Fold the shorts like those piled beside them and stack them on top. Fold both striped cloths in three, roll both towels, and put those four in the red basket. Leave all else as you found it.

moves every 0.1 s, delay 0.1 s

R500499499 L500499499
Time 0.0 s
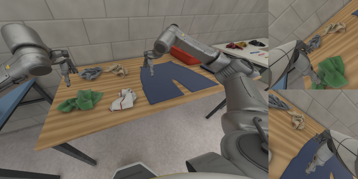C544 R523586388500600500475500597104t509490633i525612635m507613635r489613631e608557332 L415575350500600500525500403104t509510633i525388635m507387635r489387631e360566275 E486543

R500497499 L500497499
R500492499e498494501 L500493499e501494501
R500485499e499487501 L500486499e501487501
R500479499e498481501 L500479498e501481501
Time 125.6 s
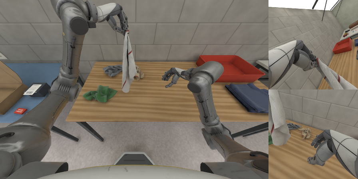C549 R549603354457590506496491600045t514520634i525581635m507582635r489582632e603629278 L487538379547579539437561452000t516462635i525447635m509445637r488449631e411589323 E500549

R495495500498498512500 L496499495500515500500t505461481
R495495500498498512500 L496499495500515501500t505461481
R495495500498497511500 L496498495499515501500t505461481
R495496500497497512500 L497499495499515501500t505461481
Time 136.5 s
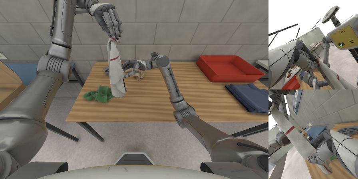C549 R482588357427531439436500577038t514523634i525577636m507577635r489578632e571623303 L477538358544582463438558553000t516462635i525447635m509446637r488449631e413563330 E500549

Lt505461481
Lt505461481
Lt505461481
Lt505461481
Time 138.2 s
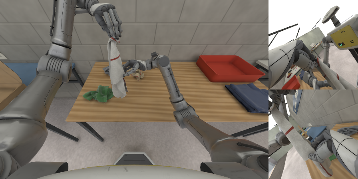C549 R482588357427531439436500577012t516534634i525560635m506563635r489561632e571623303 L477538358544582463438558553000t516462635i525447635m509446637r488449631e413563330 E500549

Rt501504500i500496500m500495500r500494500 Lt505461481
Rt501504500i500495500m500495500r500494500 Lt505461481
Rt501504500i500495499m500495500r500495499 Lt505461481
Rt501504500i500495499m500495500 Lt505461481
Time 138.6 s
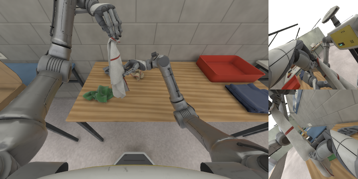C549 R482588357427531439436500577002t516538634i525555636m506557635r489553632e571623303 L477538358544582463438558553000t516462635i525447635m509446637r488449631e413563330 E500549

Rt501505500m500494500 Lt505461481
Rt501506500 Lt505461481
Rt501508498i498496499m500496498 Lt505461481
Rt503523492i496488495m499492495 Lt505461481
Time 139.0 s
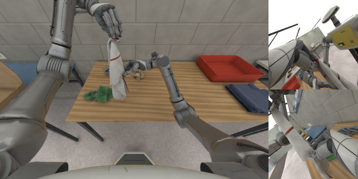C549 R482588357427531439436500577000t516538635i526554636m507554637r489551631e571623303 L477538358544582463438558553000t516462635i525447635m509446637r488449631e413563330 E500549

Rt504535484i494481491m499489493 Lt505461481
Rt505539481i494479489m499488493 Lt505461481
Rt505538482i494480490 Lt505461481
Rt505537482 Lt505461481
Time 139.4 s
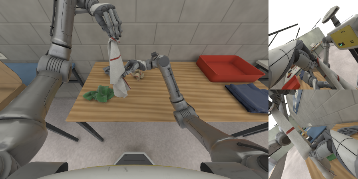C549 R482588357427531439436500577000t517541635i526553635m504552635r489551631e571623303 L477538358544582463438558553000t516462635i525447635m509446637r488449631e413563330 E500549

Rt504535483m502490495 Lt505461482
Rt504534483r500502501 Lt505461482
Rt504534483 Lt505461481
Rt504535483 Lt505461481
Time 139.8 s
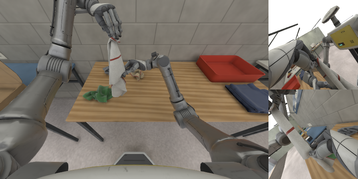C549 R482588357427531439436500577000t517542634i527553636m508552636r489551631e571623303 L477538358544582463438558553000t516462635i525447635m509446637r488449631e413563330 E500549

Rt504535483 Lt505461481
Rt504535483 Lt505461481
Rt504535483 Lt505461481
Rt504535483 Lt505461481
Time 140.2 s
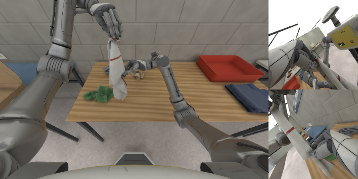C549 R482588357427531439436500577000t517543634i527553636m508552636r489551631e571623303 L477538358544582463438558553000t516462635i525447635m509446637r488449631e413563330 E500549

Rt504535483 Lt505461481
Rt504535483 Lt505461481
Rt504535483 Lt505461481
Rt504535483 Lt505461481
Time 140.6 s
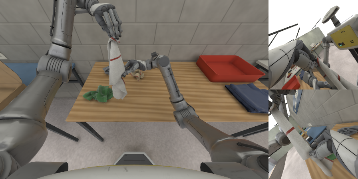C549 R482588357427531439436500577000t517543634i527553636m508552636r489551631e571623303 L477538358544582463438558553000t516462635i525447635m509446637r488449631e413563330 E500549

Rt504535483 Lt505461481
Rt504535483 Lt505461481
Rt504535483 Lt505461481
Rt504535483 Lt505461481
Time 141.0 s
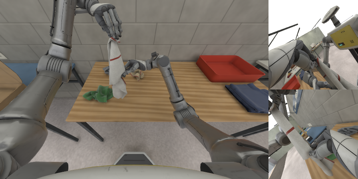C549 R482588357427531439436500577000t517543634i527553636m508552636r489551631e571623303 L477538358544582463438558553000t516462635i525447635m509446637r488449631e413563330 E500549

Rt504535483 Lt505461481
Rt504535483 Lt505461481
Rt504535483 Lt505461481
Rt504535483 Lt505461481
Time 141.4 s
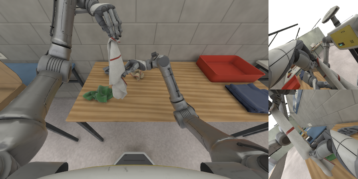C549 R482588357427531439436500577000t517543634i527553636m508552636r489551631e571623303 L477538358544582463438558553000t516462635i525447635m509446637r488449631e413563330 E500549

Rt504535483 Lt505461481
Rt504535483 Lt505461481
Rt504535483 Lt505461481
Rt504535483 Lt505461481
Rt504535483 Lt505461481
Rt504535483 Lt505461481
Rt504535483 Lt505461481
Rt504535483 Lt505461481
